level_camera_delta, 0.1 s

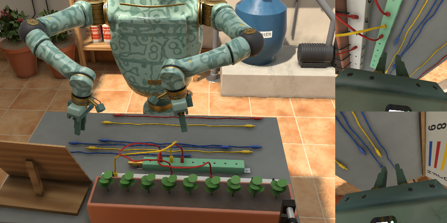R -348 872 1154, -19 98 -4, -31 -10 -95, 24. L 28 846 1122, 15 98 -11, -7 12 99, 24. Base. Camera 993, -2 57 82, 100 3 0

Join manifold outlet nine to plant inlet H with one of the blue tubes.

R458507506507495517500 L487511510502506482500
